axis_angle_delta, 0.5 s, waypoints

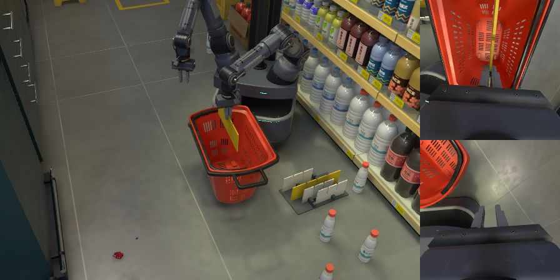R 321 -341 484, 0 0 -100, 0 -100 0, 24. L 550 -57 472, -1 0 -100, 50 -87 -1, 3. Base. Camera 2052 240 1664, -73 -19 -66, -25 97 0

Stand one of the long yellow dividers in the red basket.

right position: 0.0 0.0 0.0
left position: 0.5 -1.2 -18.4; rotation: -0.64 -0.65 -0.41 0.3; gripper: 0.0
base: 0.0 0.0 0.0
